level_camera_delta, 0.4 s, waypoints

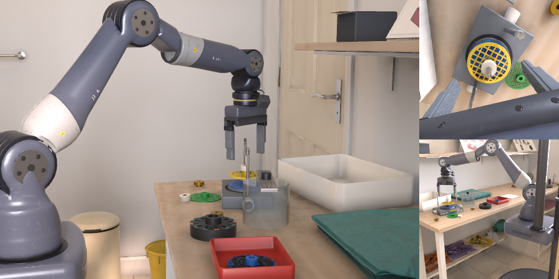R 92 265 1403, 1 100 0, -72 1 -70, 102. Camera 391, 0 16 99, 100 0 0

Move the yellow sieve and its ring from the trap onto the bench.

R500548500
